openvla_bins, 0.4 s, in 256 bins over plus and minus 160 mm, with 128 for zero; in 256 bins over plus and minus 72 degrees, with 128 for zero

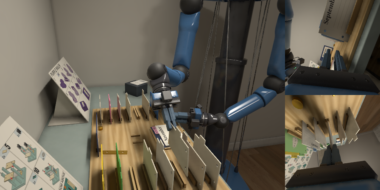R 98 106 661, 19 88 -44, 98 -12 17, 6. L 154 108 953, -100 -8 6, -4 88 47, 16. Base. Camera 489, 1 -93 -36

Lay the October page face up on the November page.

116 64 153 127 141 105 0 139 91 93 120 128 144 44 128 128 128
